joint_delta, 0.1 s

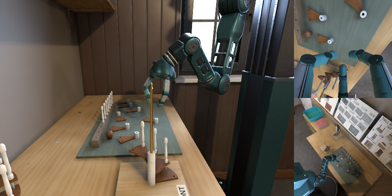R joints -33 4 133 -26 -92 -141, 416 166 138, 21 18 -96, -96 24 -16, 31, tips 0 -24 152, 20 12 152, -21 12 152. Torso joints 721. Base. Camera 473 779 337, -3 -96 -28, -100 3 -1

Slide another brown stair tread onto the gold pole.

R535439513447496582499t500500500i500500500m500500500 B500500500
